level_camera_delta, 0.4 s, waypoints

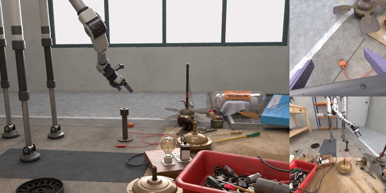R -130 373 1977, 53 71 46, 66 -1 -75, 110. Camera 627, 0 21 98, 100 2 0

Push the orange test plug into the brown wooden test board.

R500604500
